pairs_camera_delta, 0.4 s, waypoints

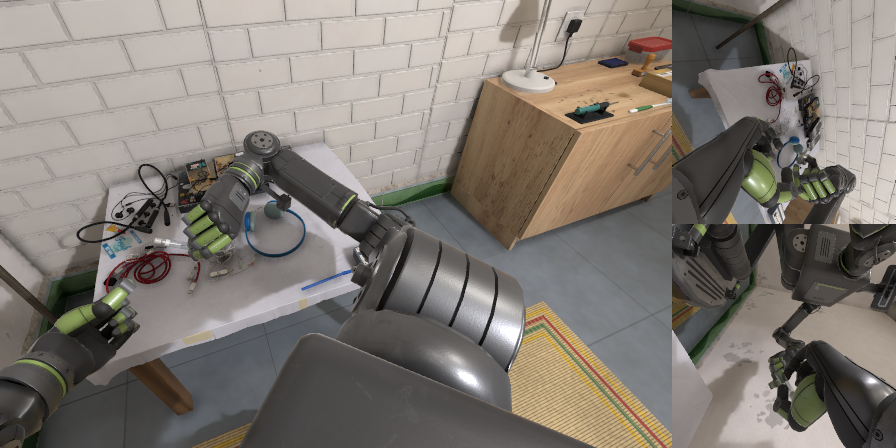R -242 44 536, -79 62 -5, 40 45 -80, 1, tips 17 35 106, 19 56 108, 7 44 63, -10 42 56, -22 42 51. L -281 79 462, 51 -64 57, 58 -24 -78, 17, tips 17 -25 106, 17 -69 108, 6 -44 74, -10 -40 66, -21 -39 59. Camera 584, 0 -71 -70

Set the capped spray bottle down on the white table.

R: position x=+42 y=-43 z=+68 rotation rx=-2.1 ry=+19.7 rz=+9.0 grip=-1 thumb thumb_x=+1 thumb_y=+7 thumb_z=-3 index index_x=+2 index_y=-8 index_z=-4 middle middle_x=+0 middle_y=+0 middle_z=+0 ring ring_x=+0 ring_y=-1 ring_z=+1 little little_x=+1 little_y=-1 little_z=+1 | L: position x=-7 y=+17 z=-50 rotation rx=+0.0 ry=-0.1 rz=+0.3 grip=+1 thumb thumb_x=+0 thumb_y=+0 thumb_z=+0 index index_x=+0 index_y=+0 index_z=+0 middle middle_x=+0 middle_y=+0 middle_z=+0 ring ring_x=+0 ring_y=+0 ring_z=+0 little little_x=+0 little_y=+0 little_z=+0
